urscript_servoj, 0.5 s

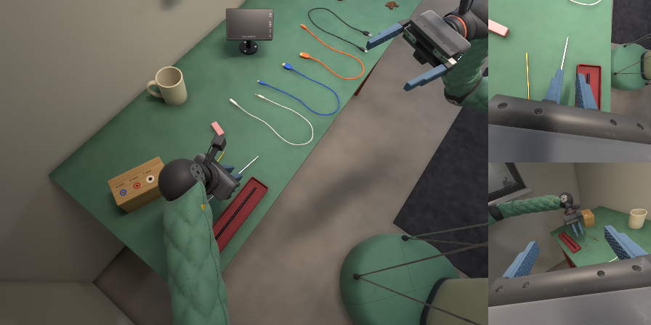R joints 37 32 -20 135 -111 62 5, 638 -52 326, 45 87 -19, 89 -46 -3, 110. L joints 81 54 -86 94 -62 71 -65, 806 247 76, -12 -59 -80, -99 15 4, 22. Torso joints 603. Camera 633 446 737, 24 -33 -91, -80 -60 1
servoj([0.6541, 0.5539, -0.3419, 2.3621, -1.9444, 1.0871, 0.0862]) # right
rq_move(0) # right
servoj([1.4121, 0.9417, -1.5001, 1.6346, -1.0787, 1.2351, -1.1314]) # left
rq_move(204) # left
set_torso([0.603])

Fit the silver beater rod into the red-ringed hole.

servoj([0.6529, 0.5546, -0.3410, 2.3626, -1.9438, 1.0864, 0.0856]) # right
servoj([1.2707, 0.9291, -1.4212, 1.5617, -0.8827, 1.1391, -1.3461]) # left
rq_move(197) # left
